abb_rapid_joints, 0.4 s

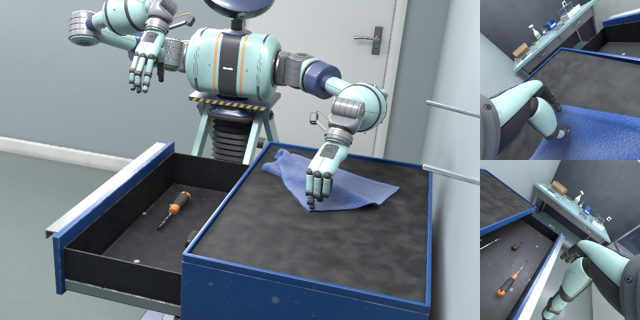R joints 112 33 -76 108 -102 99 -108, 516 -89 342, 0 0 -100, 100 0 0, 96, tips 15 -12 123, 21 106 124, 4 106 125, -13 107 122. L joints 88 49 -73 60 83 -65 -3, 713 411 178, 1 1 -100, -98 22 -1, 18, tips 15 -24 124, 15 -71 125, 7 -43 74, -10 -40 66. Torso joints 324. Camera 1979 574 779, -89 -25 -38, -29 96 6
T_ROB_R: MoveAbsJ [111.6,32.9,-76.1,107.6,-101.6,98.8,-107.9], vmax, fine, tool0;
T_ROB_R: g_MoveTo 96.0;
T_ROB_R: Set_thumb [14.9,-12.0,123.1];
T_ROB_R: Set_index [21.1,105.6,124.2];
T_ROB_R: Set_middle [3.9,106.3,125.3];
T_ROB_R: Set_ring [-12.6,106.7,121.6];
T_ROB_L: MoveAbsJ [88.2,49.0,-73.3,59.8,82.6,-64.6,-3.2], vmax, fine, tool0;
T_ROB_L: g_MoveTo 18.2;
T_ROB_L: Set_thumb [15.0,-24.1,124.1];
T_ROB_L: Set_index [14.6,-71.2,125.0];
T_ROB_L: Set_middle [6.6,-43.3,74.5];
T_ROB_L: Set_ring [-10.3,-40.0,65.8];
Set_torso [323.7];

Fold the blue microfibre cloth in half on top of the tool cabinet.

T_ROB_R: MoveAbsJ [111.6,32.8,-76.1,107.5,-101.6,98.8,-107.9], vmax, fine, tool0;
T_ROB_L: MoveAbsJ [87.7,50.3,-73.2,61.9,82.5,-64.7,-2.5], vmax, fine, tool0;
T_ROB_L: g_MoveTo 4.0;
T_ROB_L: Set_thumb [14.7,-33.7,124.0];
T_ROB_L: Set_index [15.8,-57.2,125.2];
T_ROB_L: Set_middle [6.1,-43.4,74.1];
T_ROB_L: Set_ring [-10.3,-40.0,65.1];
